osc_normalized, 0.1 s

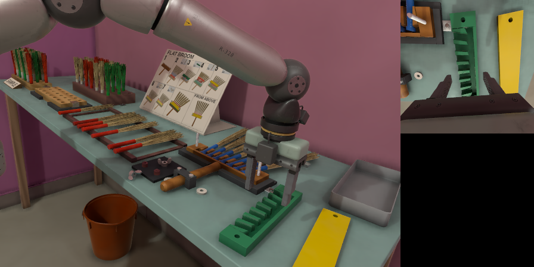R 729 -19 71, 1 1 -100, 70 -72 0, 72. Camera 513 -521 373, 13 93 -34, 99 -11 8

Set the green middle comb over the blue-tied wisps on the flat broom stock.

[0.000, -0.006, -0.006, -0.001, 0.008, 0.008, -0.30]
